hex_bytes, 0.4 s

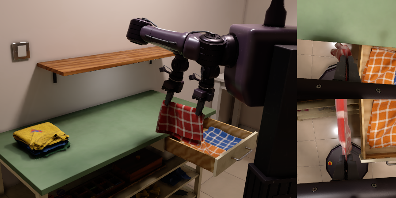R 256 513 1308, -14 99 8, 68 3 73, 4. L 118 512 1433, -21 97 15, 68 4 73, 3. Base. Camera 1492, 1 33 94, 100 -4 0

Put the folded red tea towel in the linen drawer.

7FB8097FE800800800FFF7FB8097FC800800800FFB7C468B7FF
